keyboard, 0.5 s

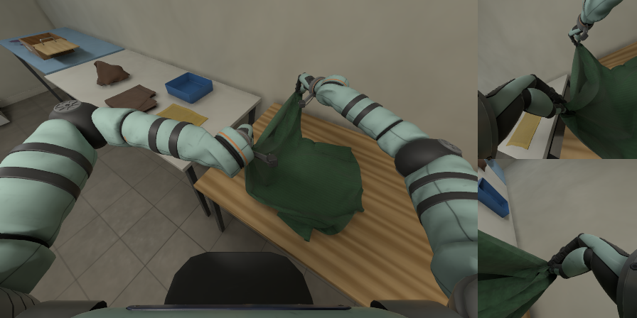R 249 354 647, -1 82 58, -27 -56 78, 0, tips 9 32 104, 18 37 104, 4 43 106. L 32 353 328, 19 94 28, -4 30 -95, 0, tips 11 -33 105, 18 -41 105, 4 -41 105. Base. Head 0 48. Camera 626, 0 79 62, 100 0 0

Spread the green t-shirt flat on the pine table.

R> r1
